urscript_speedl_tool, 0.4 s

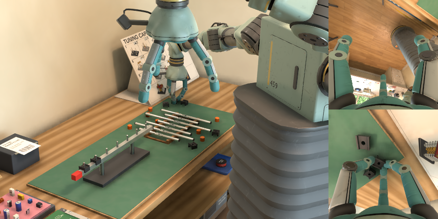R 56 878 2126, 0 100 0, 25 0 97, 16, tips 0 -30 148, 8 5 147, -7 5 147. L 17 371 975, 0 100 0, -38 0 92, 142, tips 0 82 147, 71 -41 147, -71 -41 147. Base. Camera 906, 0 40 92, 100 -1 0

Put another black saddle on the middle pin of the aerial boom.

speedl(in_tool([0.002, -0.019, -0.120, 0.00, 0.00, -0.01]), a=5) # right
rq_move(253) # right
set_thumb([0.000, 0.000, 0.000]) # right
set_index([0.000, 0.000, 0.000]) # right
set_middle([0.000, 0.000, 0.000]) # right
speedl(in_tool([0.000, 0.001, 0.000, 0.00, 0.00, 0.00]), a=5) # left
rq_move(0) # left
set_thumb([0.000, 0.000, 0.000]) # left
set_index([0.000, 0.000, 0.000]) # left
set_middle([0.000, 0.000, 0.000]) # left
set_base([0.000, 0.000, 0.000])
